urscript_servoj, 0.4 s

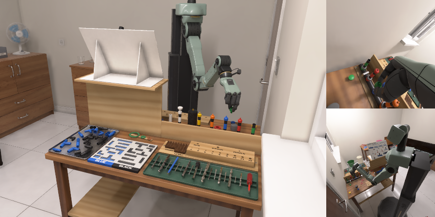R joints -8 29 103 -2 -95 4, 705 94 170, 0 1 -100, 100 5 0, 7, tips 20 38 148, 22 74 149, 8 53 76, -14 51 67. Torso joints 610. Base. Camera 1927 -451 642, -93 13 -35, 13 99 2
servoj([-0.1311, 0.5030, 1.8043, -0.0417, -1.6639, 0.0634])
rq_move(241)
set_thumb([0.020, 0.038, 0.148])
set_index([0.022, 0.074, 0.149])
set_middle([0.008, 0.053, 0.076])
set_ring([-0.014, 0.051, 0.067])
set_torso([0.610])
set_base([0.000, 0.000, 0.0000])

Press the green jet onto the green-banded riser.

servoj([-0.2183, 0.6884, 1.4781, -0.0956, -1.5106, 0.1415])
rq_move(255)
set_thumb([0.021, 0.048, 0.146])
set_index([0.023, 0.065, 0.147])
set_middle([0.008, 0.053, 0.077])
set_ring([-0.014, 0.051, 0.068])
set_base([0.000, 0.000, 0.0005])
